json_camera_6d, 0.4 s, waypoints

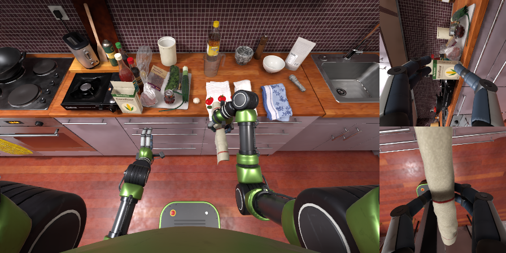R 148 15 801, 7 48 87, 100 -4 -6, 33, tips 0 -26 145, 12 23 147, -12 25 147. L -194 36 791, 0 -82 57, 0 57 82, 45, tips 0 32 145, 12 -30 147, -12 -30 147. Base. Head 0 60. Camera 1736, 0 -50 -87
{"right": {"position": [0.148, 0.015, 0.801], "rotation": [-0.003, -0.875, 0.483, 0.998, -0.036, -0.061], "gripper": 0.033, "thumb": [0.000, -0.026, 0.145], "index": [0.012, 0.023, 0.147], "middle": [-0.012, 0.025, 0.147]}, "left": {"position": [-0.194, 0.036, 0.791], "rotation": [1.000, -0.001, -0.001, 0.001, 0.566, 0.825], "gripper": 0.045, "thumb": [0.000, 0.032, 0.145], "index": [0.012, -0.030, 0.147], "middle": [-0.012, -0.030, 0.147]}, "base": [0.000, 0.000, 0.000], "head": [-0.001, 1.050]}

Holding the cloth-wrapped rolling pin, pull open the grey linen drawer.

{"right": {"position": [0.149, 0.015, 0.801], "rotation": [-0.003, -0.876, 0.483, 0.998, -0.036, -0.060], "gripper": 0.018, "thumb": [0.000, -0.004, 0.137], "index": [0.012, 0.005, 0.141], "middle": [-0.012, 0.007, 0.141]}, "left": {"position": [-0.192, 0.036, 0.791], "rotation": [1.000, -0.001, 0.000, 0.001, 0.566, 0.825], "gripper": 0.044, "thumb": [0.000, 0.032, 0.145], "index": [0.012, -0.030, 0.147], "middle": [-0.012, -0.030, 0.147]}, "base": [-0.003, 0.013, 0.000], "head": [0.001, 1.049]}
